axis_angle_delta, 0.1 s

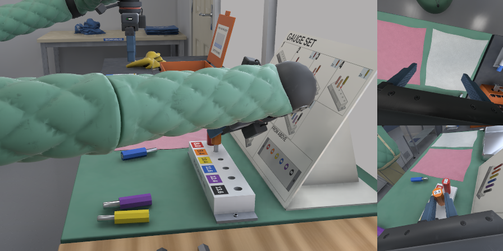R 831 -238 87, -45 68 -57, 83 55 0, 20. L 643 221 180, 0 0 -100, 0 100 0, 110. Base. Camera 692 -1043 362, 9 95 -31, 100 -10 0

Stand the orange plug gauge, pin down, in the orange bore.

right position: 0.0 0.0 -0.5; gripper: 0.1
left position: 0.0 0.0 0.0; rotation: -0.65 -0.76 0.03 0.1
